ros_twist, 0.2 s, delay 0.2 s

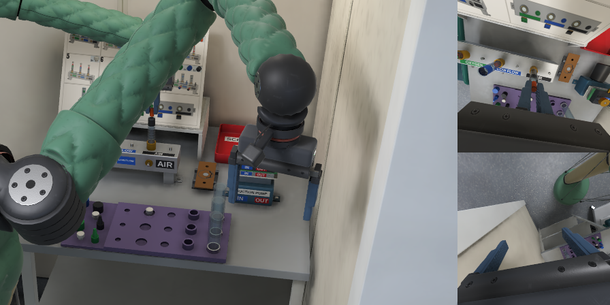R 81 -649 565, 0 0 -100, 0 100 0, 110. L 832 -164 228, 0 0 -100, 20 -98 0, 11. Base. Camera -871 -811 1272, 82 20 -54, 28 -96 7

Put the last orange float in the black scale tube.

right_twist: {linear: {x: -0.002, y: 0.000, z: 0.000}, angular: {x: 0.00, y: 0.00, z: 0.00}}
right_gripper: {position: 0.110}
left_twist: {linear: {x: -0.001, y: 0.000, z: -0.012}, angular: {x: 0.00, y: 0.00, z: 0.00}}
left_gripper: {position: 0.008}
cmd_vel: {linear: {x: 0.000, y: 0.000}, angular: {z: 0.00}}
